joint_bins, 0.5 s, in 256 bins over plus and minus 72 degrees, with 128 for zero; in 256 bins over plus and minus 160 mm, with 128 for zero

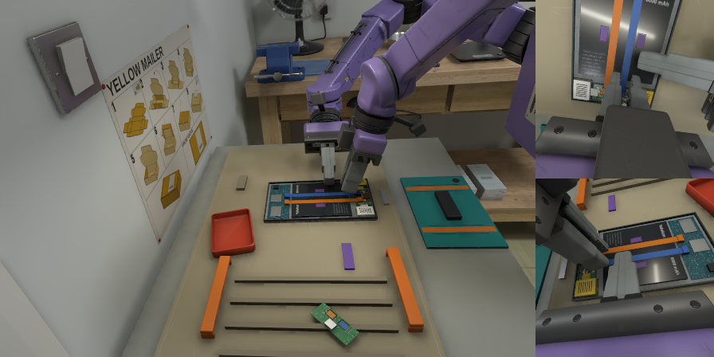R joints 112 43 46 102 17 -42 86, 498 -37 47, -1 89 -45, 100 2 0, 0. L joints 151 -12 37 106 -21 -42 74, 460 -13 48, 26 0 -97, 2 -100 0, 14. Torso joints 660. Base. Camera 522 568 449, 14 -82 -55, -99 -10 -10

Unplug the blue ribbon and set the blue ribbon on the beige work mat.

126 128 128 127 128 128 126 0 124 128 128 128 122 130 132 38 128 128 128 128
